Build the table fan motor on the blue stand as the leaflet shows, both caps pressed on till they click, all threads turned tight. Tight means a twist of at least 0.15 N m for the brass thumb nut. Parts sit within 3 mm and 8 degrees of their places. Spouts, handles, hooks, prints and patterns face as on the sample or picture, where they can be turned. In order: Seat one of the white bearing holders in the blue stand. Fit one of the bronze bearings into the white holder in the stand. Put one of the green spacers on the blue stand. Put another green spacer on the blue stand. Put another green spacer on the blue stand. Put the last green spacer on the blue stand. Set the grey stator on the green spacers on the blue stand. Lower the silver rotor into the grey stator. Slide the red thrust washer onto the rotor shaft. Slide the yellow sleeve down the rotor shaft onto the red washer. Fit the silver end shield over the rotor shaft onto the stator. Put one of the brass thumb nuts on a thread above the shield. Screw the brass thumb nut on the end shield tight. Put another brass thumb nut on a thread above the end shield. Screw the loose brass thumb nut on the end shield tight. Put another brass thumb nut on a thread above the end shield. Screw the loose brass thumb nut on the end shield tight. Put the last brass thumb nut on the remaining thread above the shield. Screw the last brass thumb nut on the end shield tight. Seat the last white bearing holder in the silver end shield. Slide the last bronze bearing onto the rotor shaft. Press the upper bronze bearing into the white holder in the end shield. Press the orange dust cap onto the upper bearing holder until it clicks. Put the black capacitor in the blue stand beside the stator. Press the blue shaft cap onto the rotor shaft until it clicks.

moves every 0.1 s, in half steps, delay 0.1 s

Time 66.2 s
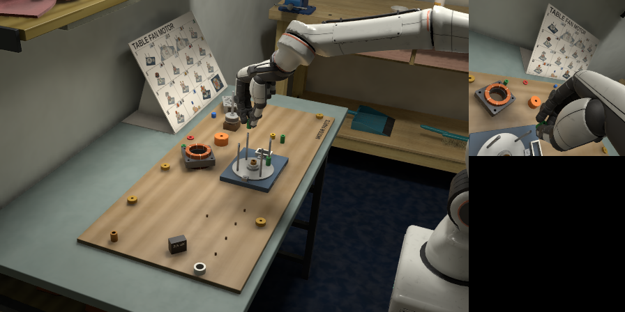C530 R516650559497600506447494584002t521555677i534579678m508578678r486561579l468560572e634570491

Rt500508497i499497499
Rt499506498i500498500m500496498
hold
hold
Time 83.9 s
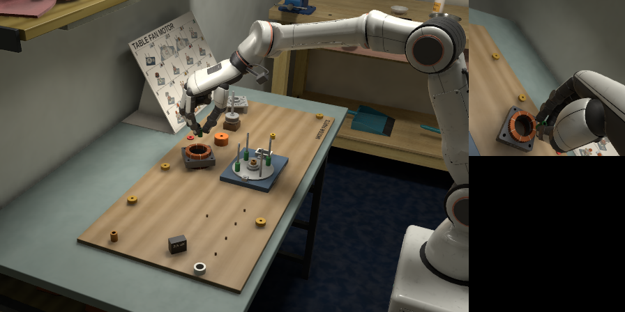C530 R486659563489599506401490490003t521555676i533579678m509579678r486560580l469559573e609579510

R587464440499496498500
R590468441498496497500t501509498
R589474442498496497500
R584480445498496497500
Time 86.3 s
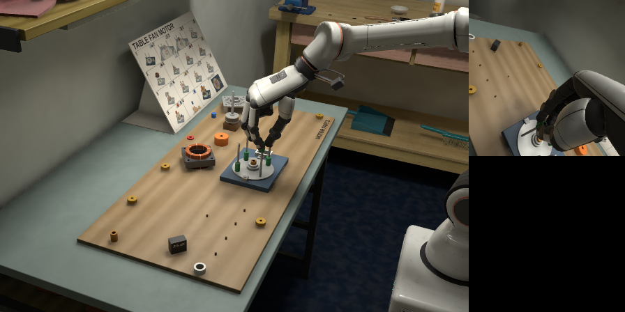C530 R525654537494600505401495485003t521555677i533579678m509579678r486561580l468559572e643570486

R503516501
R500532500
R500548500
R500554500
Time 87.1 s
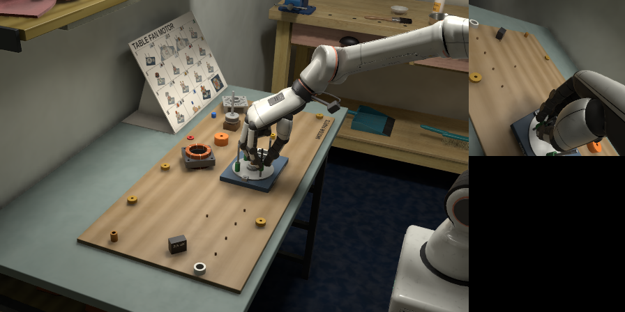C530 R525671538495600504401495485003t521555677i534580678m508579678r486561580l469559573e638570490

R502510499t500499500m500502500
Rt500498500i500502500m500502500
Rt500498500i500503500m500503500
Rt500497500i500504500m500504500
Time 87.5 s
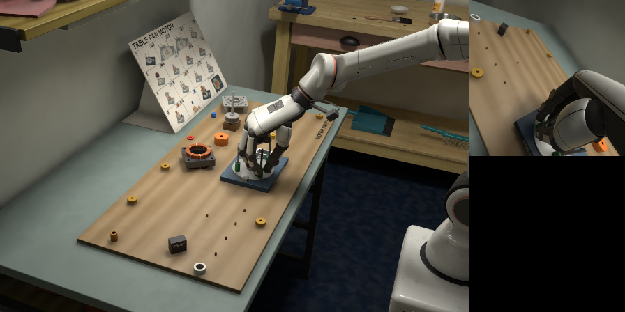C530 R525673537494600504401495485006t521553677i534581678m508580678r486561580l469559573e638570490

Rm500503500
Rt500497500i500501500r500499502l500499502
Rt501498500r500495505l501496504
Rr500497509l501498507
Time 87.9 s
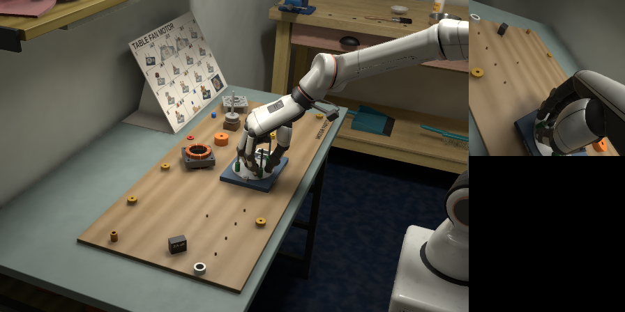C530 R525673537494600505401495485013t520550677i534584678m508584678r486560581l469558574e638570490

R500496500r500499505l501499504
R500482500r500500503l501500503
R500462500r500500503l500500502
R503444501
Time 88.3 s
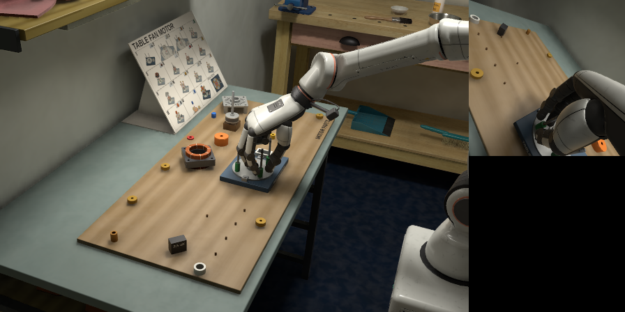C530 R525672537494600504401495485014t521549677i534584678m508584678r486558588l469556579e638570490

R503432501t500497500i500503500m501503500r500500503l500500502
R500434500t500491500i500508500m501509500r500500503l501500502
R498446501t500486500i500513500m500514500r500500503l501500502
R492462506499498498500t500483500i500517500m500517500l501500502
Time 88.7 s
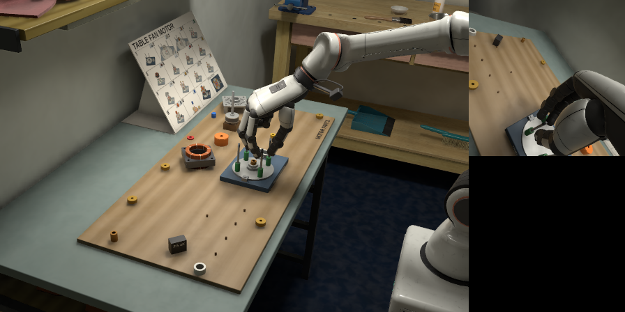C530 R525659537494600505401495485020t521546677i534587678m509587678r486557591l469556582e642570487

R482476510t500482500i500518500m500517500l500500502
R465486519499498498500t500482500i500518500m500517500
R452492528499498498500t500482500i500517500m500517500
R445498530497496499500t500487500i500512500m500513500
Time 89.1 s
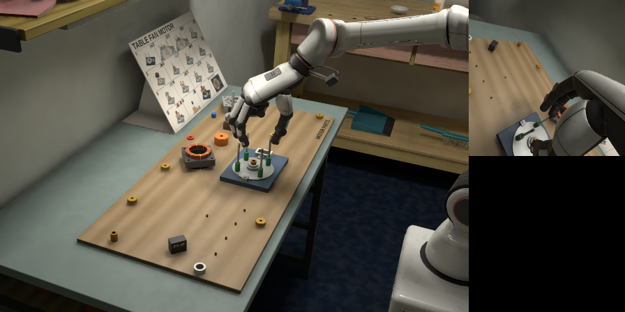C530 R519652541495600504402496483069t521522677i534612678m509611678r486557594l469556584e635570492

R444502531
R444504531500498500500
R444506531500496500500
R445508530498496501500
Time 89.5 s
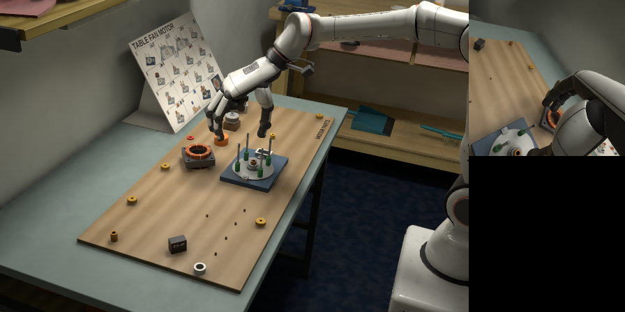C530 R508653546497600503402497481088t521512677i534621678m509621678r486557594l469556584e626572498

R445510530498498501500
R445512530498498501500
R445512530498498501500
R447516532498498501500
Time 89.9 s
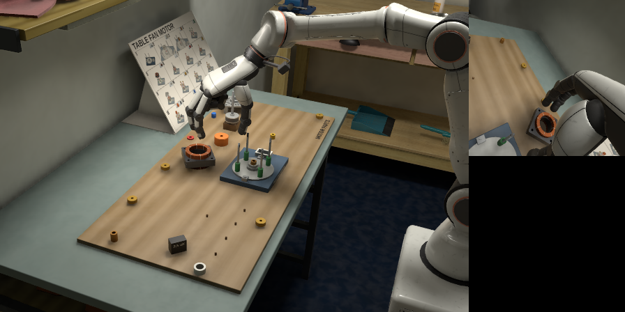C530 R494656554498600501402498478088t521512677i534621678m509621678r486557594l469556584e610579509

R452518528498496501500
R461518522
R474514515
R481516511501500502500
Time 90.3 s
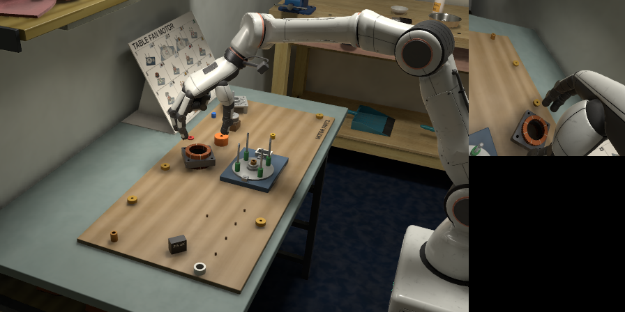C530 R485660559499600499403499476088t521512677i534621678m509621678r486557594l469556584e602584515

R486518507
R493512505
hold
hold
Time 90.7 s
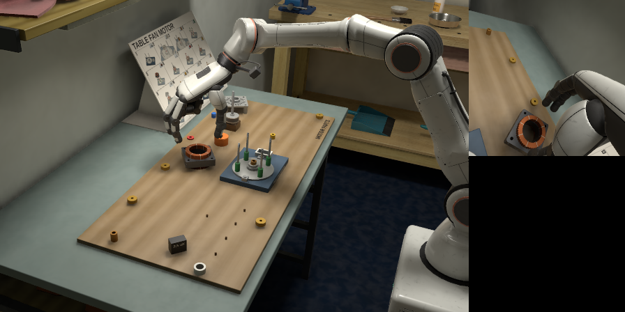C530 R482663561499600500403499476088t521512677i534621678m509621678r486557594l469556584e598587517

hold
R502514499
R502532499
R502550499
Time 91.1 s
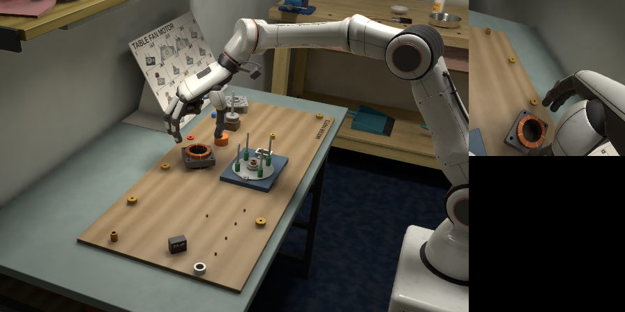C530 R482664561498600500403498476088t521512677i534621678m509621678r486557594l469556584e599586517

R502556499t500504500i500496500m500497500
R503550501t500506500i500494500m500495500
R501532502
R503514501t500504500i500495500m500495500
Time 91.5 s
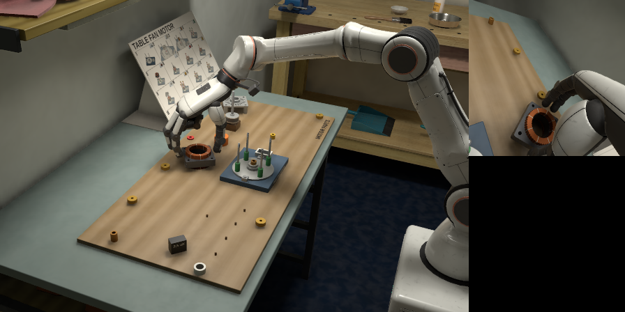C530 R482676561498600499403498476082t521515677i534617678m509619678r486557594l469556584e597588518

Rt500499500i499500500m500495500
R502500499m499500500
Rt501511499i499494500m500496499r500500498l501500499
Rt502524497i499488499m500490498r500500496l501501496
Rt502533495i499484498m500486497r500500496
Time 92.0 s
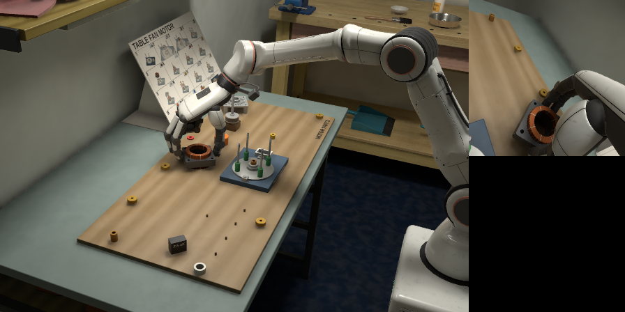C530 R482677561498600500403498476078t521516677i533615678m509615678r486557593l470556584e597588518

Rr500500496l501501496
Rt502533495i499482498m499484497r500500496l501501497
Rr500500496l501501497
Rr500501496l500501497
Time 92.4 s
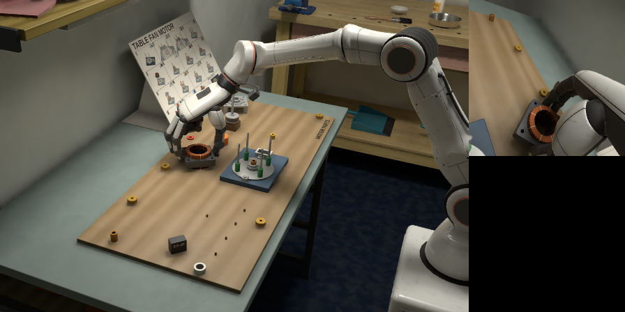C530 R482677561498600500403498476075t521518676i533614678m509614677r486557588l470557579e597588518

Ri499483498r500501496l500500497
Rm500485497r500501496l500501497
R502496499
R503480498r499501497l500501497
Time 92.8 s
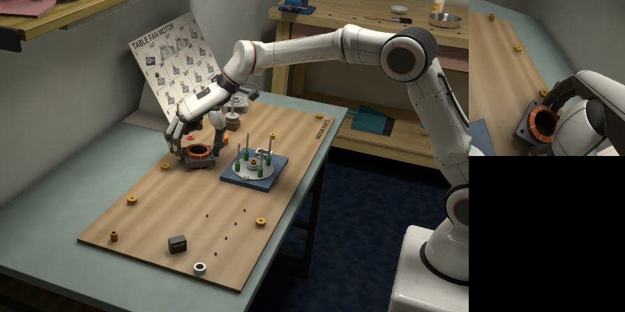C530 R482677561498600500403498476075t521518677i533614678m509614677r486558583l470558575e597588518

R506460498
R511428498499504503500
R517404496501508502500r500502499
R526398492500512500500
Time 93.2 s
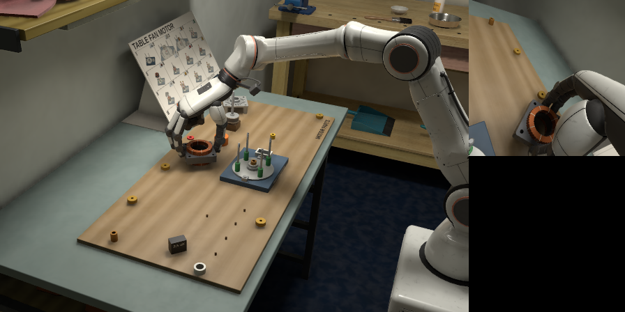C530 R483672561498600500403498477075t521518677i534614678m509614678r486559580l469559573e599586517

R532416490500514500500
R532440490500514500500
R528462491499512498500
R528468491499512498500
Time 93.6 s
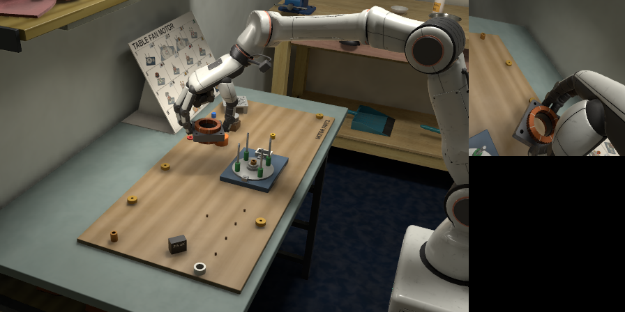C530 R489655559497600500401497487075t521518677i534614678m509614678r486560580l469559572e608580511

R536466490500516500500
R554464483500524500500
R567466478500530500500
R575472475502534499500
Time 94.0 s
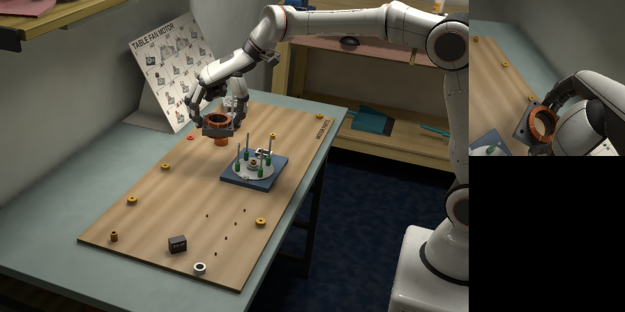C530 R496650556497600500400497500075t521518677i534614678m509614678r486560580l469559572e617575504

R575480475501534497500
R571490476501532497500
R564498480501528497500
R550504485499522498500
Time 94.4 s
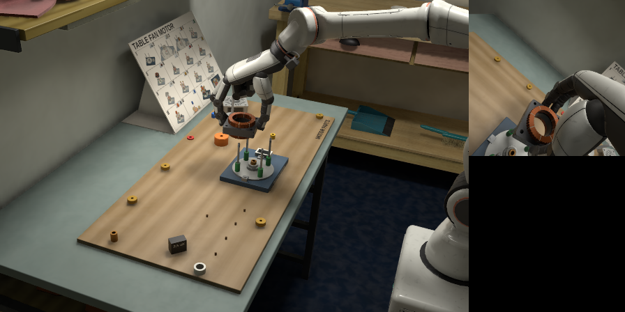C530 R512648551497600501403497526075t521518677i534614678m509614678r486560580l469559572e634571492

R532506490499514498500
R515502494501506497500
hold
R501492502
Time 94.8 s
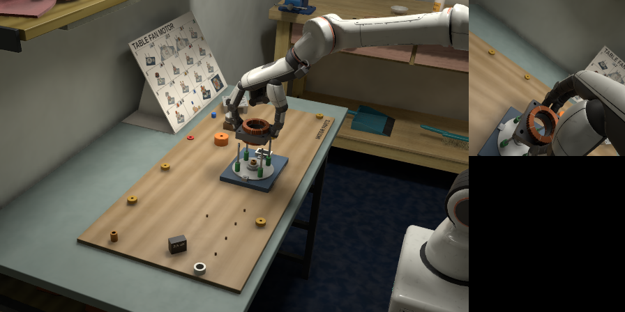C530 R520650549498600501407497537075t521517677i534614678m509614678r486560580l469559572e641570488

hold
hold
R502500499498500501500
R503510501497502502500
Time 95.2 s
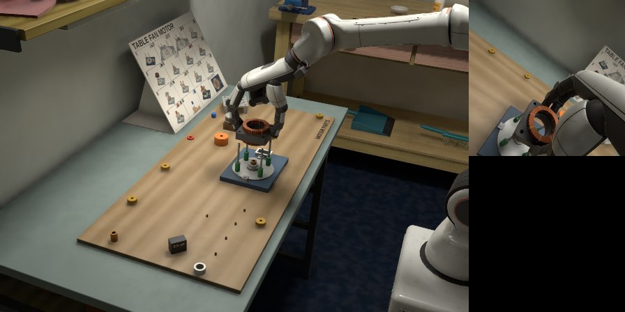C530 R520651549498600501407498537075t521517677i534614678m509614678r486560580l469559572e640570488

R503514501
R503510501497500502500
R503504501
R503502501
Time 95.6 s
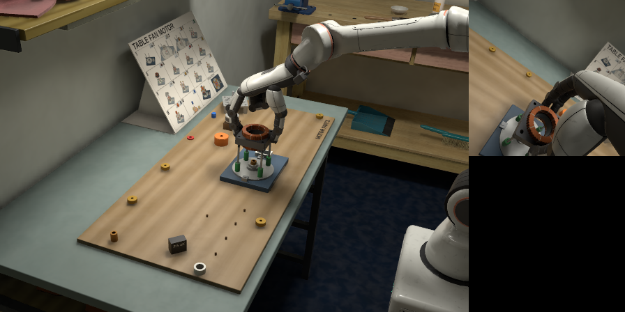C530 R520655549497600499407498537075t521517677i534614678m509614678r486560580l469559572e640570488

hold
hold
hold
hold
hold
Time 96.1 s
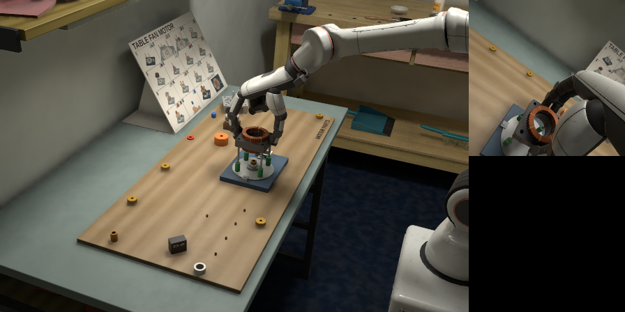C530 R520656549497600499407498537075t521517677i534614678m509614678r486560580l469559572e639570488

hold
R503490501
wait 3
R502502499
R502516499
R502526499
R503528501
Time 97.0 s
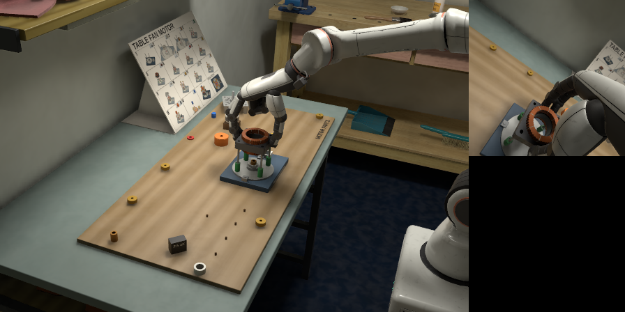C530 R520658549497600499407498537075t521517677i534614678m509614678r486560580l469559572e639570489

R503524501
R504522499
R502516499
R502516499t502525497i499487499m500489498
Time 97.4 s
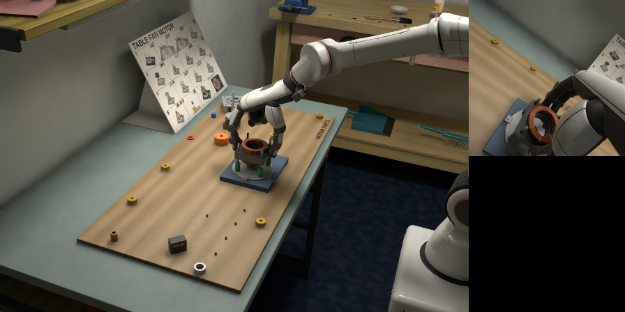C530 R520666549497600499407498537075t521517677i534614678m509614678r486560580l469559572e637570490

R502510499500500500500t501509500i500496500m500496500
R502504499t500499500i500501500m500501500
Rt500499500i500501500m500501500
Rt500499500i500502500m500502500
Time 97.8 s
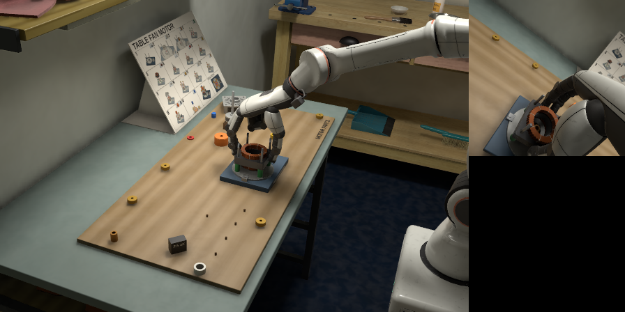C530 R520669549497600499407498537080t521515677i534616678m509616678r486560580l469559572e636570491

Rt500498500i500502500m500502500
Rt500495500i500506500m500506500r500499502l500499502
Rr500498506
R503500501t500498500i500503500m500503500r500498505l501497507
Rr500498509l501498505
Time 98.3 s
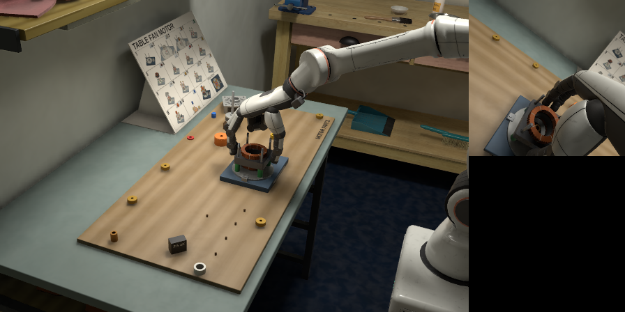C530 R520669549497600499407498537089t521511677i534621678m509621678r486559584l469558574e636570491

hold
Rr500499506l501498504
Rl501498504
R502496499r500500503
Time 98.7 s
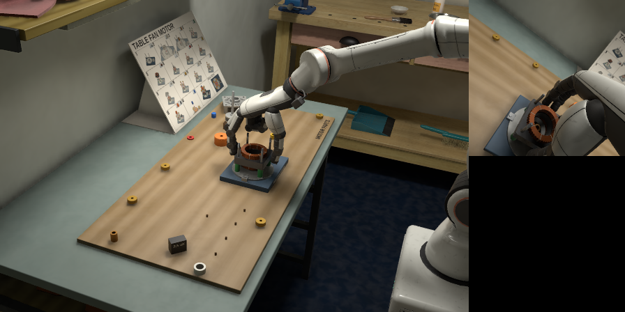C530 R520669549497600499407498537089t521511677i534621678m509621678r486557592l470555581e636570491

R502480499l500500502
R500462500l500501502
R501440502
R503432501
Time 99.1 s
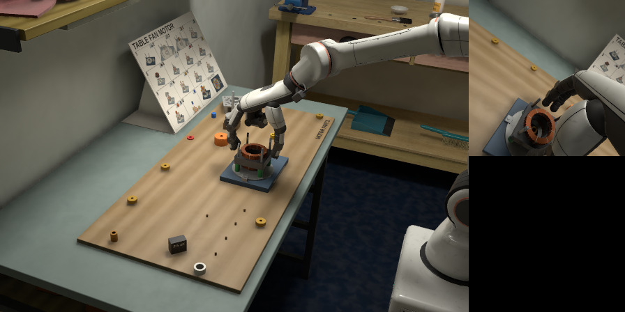C530 R520662549497600499407498537089t521511677i534621678m509621678r486557594l470555584e638570489

R502438499
R500456500
R500476500
hold
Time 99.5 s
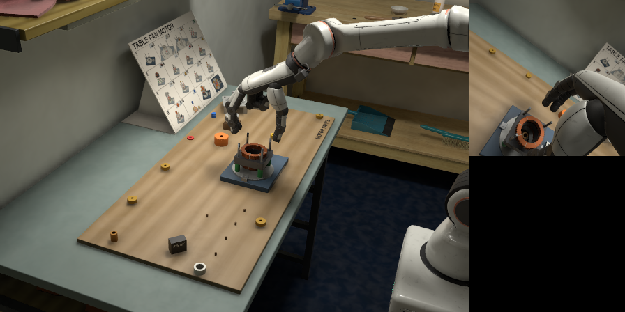C530 R520652549497600499407497538089t521511677i534621678m509621678r486557594l470555584e640570488

hold
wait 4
R501500502
hold
hold
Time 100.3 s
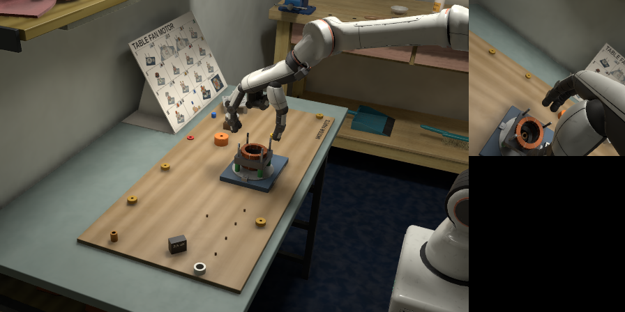C530 R520652549497600499407498537089t521511677i534621678m509621678r486557594l470555584e640570488

hold
Ri499502500m499499500
Rt500494501i497508501m498483494
Rt500484501i493518501m498457474
Rt500477499i492519500m499449448
Rt500480497i491517497m501461444
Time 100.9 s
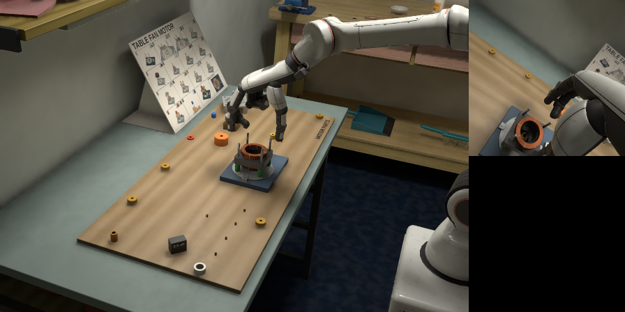C530 R520652549497600499407498537091t521500678i529635680m507589662r486557594l470555584e640570488

Ri494509497m501483460
hold
Ri499503499m501498491
Rm501500494
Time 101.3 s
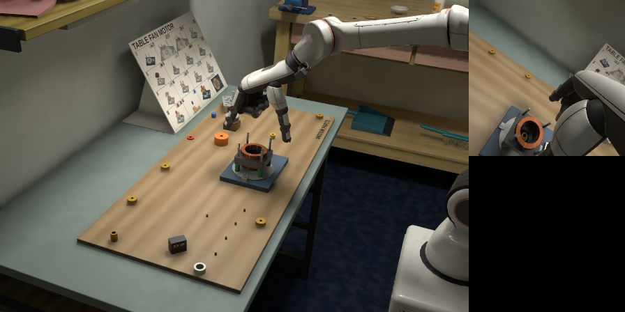C530 R520652549497600499407498537098t521485675i522646677m508562611r486557594l470555584e640570488

R501500502t500508502i500497501
R497498517t500514502i500490502
R492496534t500517501i500488501
R489494551t500512500i500489500
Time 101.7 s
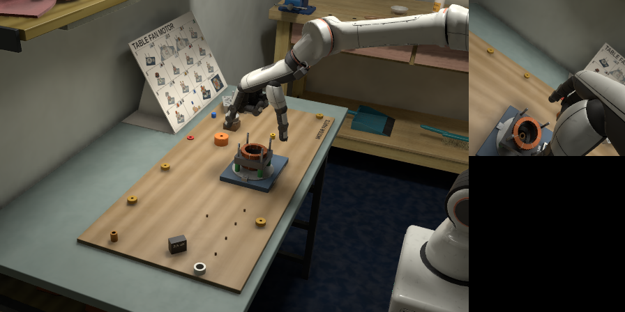C530 R519652552497600499407498537085t521495677i522640679m509562606r486557594l470555584e639570489

R487494562501500502500t500510499i500490499
R486494568t500511500i500488500
R486494568501498502500t500514500i500488500
R488494567t500513500i500487500
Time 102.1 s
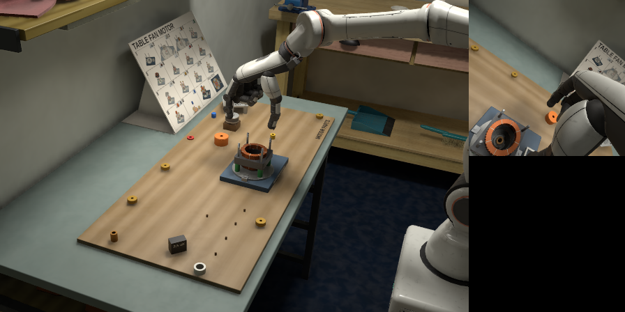C530 R516651565497600499407498537063t521509676i522625678m509562606r486557594l470555584e632571495

R488494567t500510496i500488496
R486494568504500502500t500508492i500488489
R486494565t501509484i501488481
R486492565t501507486i502489483
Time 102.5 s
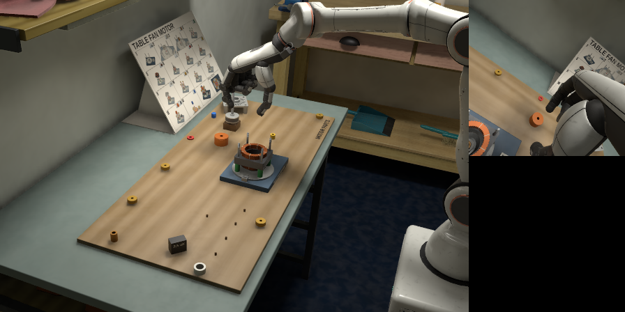C530 R513650580496600500407497536040t522524671i522608670m509562606r486557594l470555584e624573503

R486492565i502490490
R486494565502500503500t501506493i501490497
R488494567t501511495i501490500
R488494567t502511496i501495500
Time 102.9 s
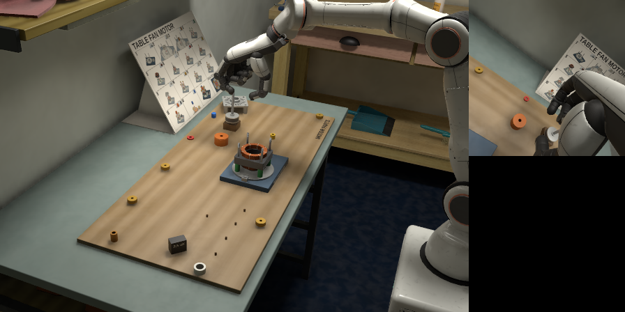C530 R509649596496600500407496536022t523534656i524593657m509562606r486557594l470555584e615578515

R486494565503498501500i501494500
R486494565t501504500
R487492562502500503500t500504500i500499499
R490492556t500501499i501496498m500500498r500500499l500501499
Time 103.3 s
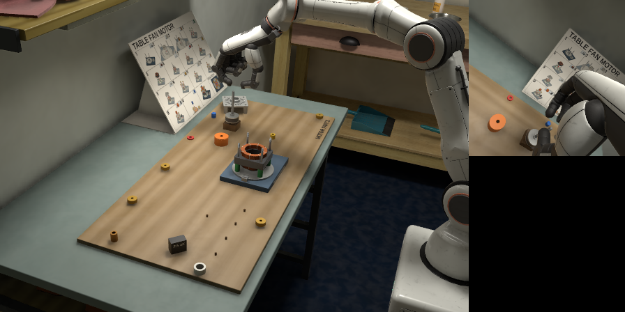C530 R506648609496600501406496534011t525542655i525587657m509562606r486557594l470555584e610583523

R493494543t500499500i500499500m499500500r499500500l500501500
R497496524t500503500
R500498507t500505499i500496499m500500499r500500499l501500500
Rt500502500i499500500m500500501r501500500l501499501
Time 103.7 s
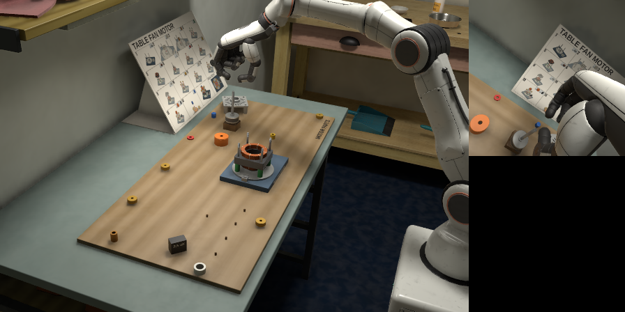C530 R504647617495600501406495535007t525545654i525586656m509562605r486557594l470556584e606589530

R501498497t500502499i500497499m500500499l500499500
R501500497t500501501i500502501m500500501r500500501
R501512497
R501528497t500500501
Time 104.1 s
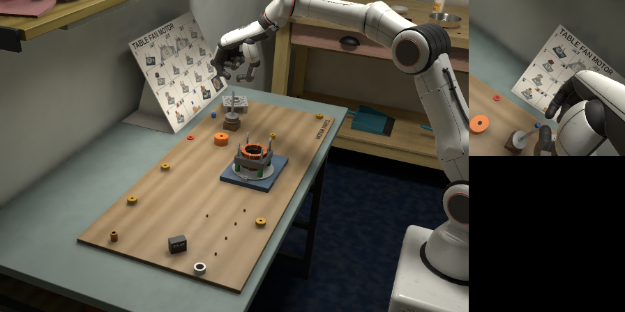C530 R504648617494600501406494535005t525547654i525585656m509561605r486557594l469555584e606589530

R502544499
R502556499t500502500i500498500
R502550499t500505500i500495500
R501534497i500495500
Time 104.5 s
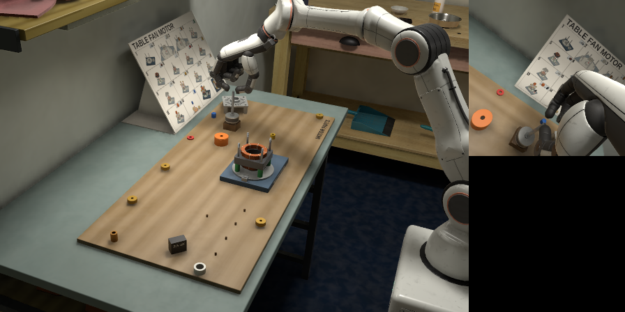C530 R504658617495600501406495535004t525548655i525585657m509562605r486557594l469555584e606589530

R503514498t500504500i501495500
Rt500503500i501495500
Rt500503500i501495500
Rt500499500i500498500
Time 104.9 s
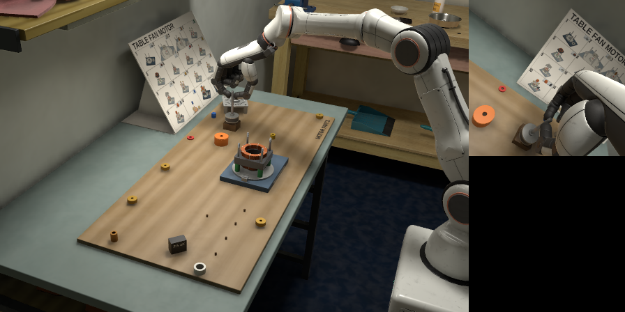C530 R504661617494600502406494535000t525553655i526580657m509562605r486557594l469555584e606589530

Rt500502498i500497498m500500499r500500499
R501498497t501507496i501493495m500500496r500500496l501501497
Rt502511494i502490494m500499495l501501496
Rt501510495m500500495r500500496l502501496
Rt501510495i502490495m500500495r500500496l501501496
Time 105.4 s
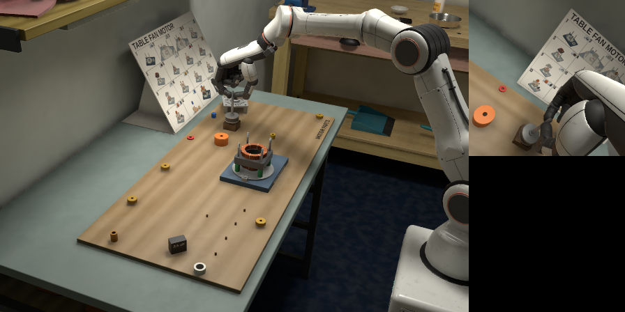C530 R504662616494600501406494535000t525554654i527577656m509561601r486557590l470556581e606589530

Rt501510496m500500495r500500496
Rm500500496r500500496l500501497
Rm500500496r500501496l500501497
Rm500500496r500501496l500501497
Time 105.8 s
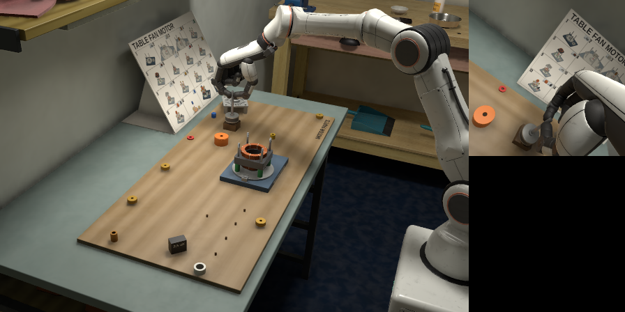C530 R504661616494600502406494535000t525554654i527577656m509561596r486557586l470557578e606589530

Rm500500496r499501496l500501497
hold
R501496497m500502498r499501497l500501498
hold
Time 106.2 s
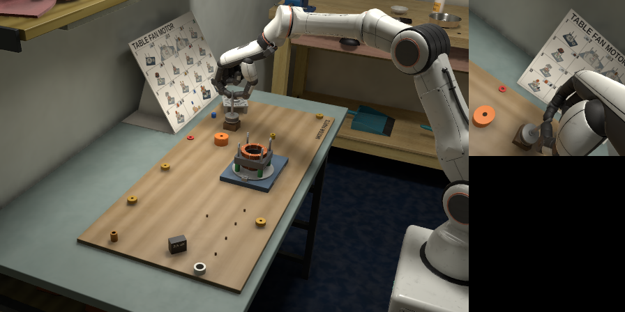C530 R504661617494600502406494535000t525554654i527577656m509561591r486558582l469558574e606589530

hold
R502496499m500501499r500502499
hold
R502488499
R502472499
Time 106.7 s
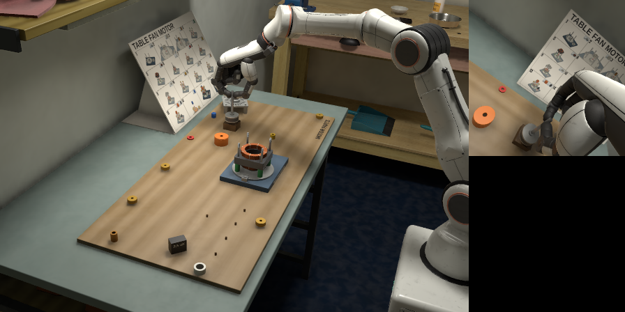C530 R504661616494600502406494535000t525554654i527577656m509564589r486560580l469559573e606589530

R503456498
R504448495
R503450493
R502458492
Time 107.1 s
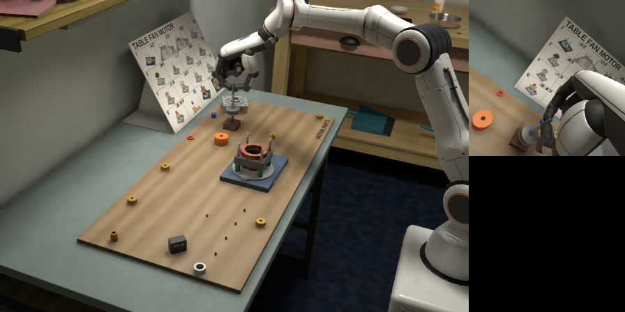C530 R504654616494600502406494535000t525554654i527577656m509564589r486560580l469559573e607588529

R503462483
R507452468
R514442449
R518438427
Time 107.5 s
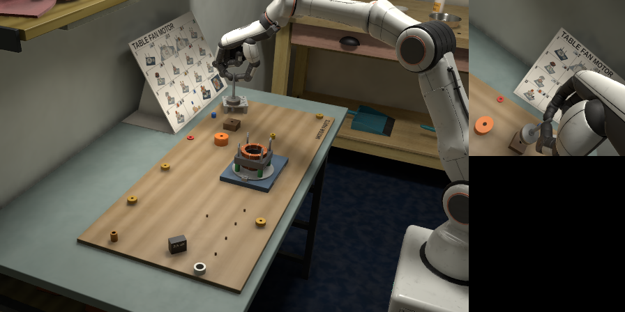C530 R505643611494600502406494535000t525554654i527577656m509564589r486560580l469559573e610584524

R519446412
R521456403
R523466399
R525474395
